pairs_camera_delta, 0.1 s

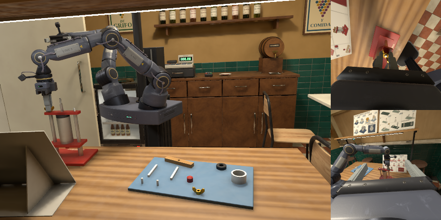R -624 -406 1438, 20 30 -93, -98 13 -17, 110. L -522 -9 1123, 5 97 25, -11 -24 96, 15. Base. Camera 491, -5 -97 -25

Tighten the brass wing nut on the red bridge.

R: position x=+0 y=+0 z=+0 rotation rx=+0.0 ry=+0.0 rz=+0.1 | L: position x=+0 y=+0 z=+1 rotation rx=+1.6 ry=+27.6 rz=+7.0 grip=-15 | base forward=+0 left=+0 turn_left=+0.0
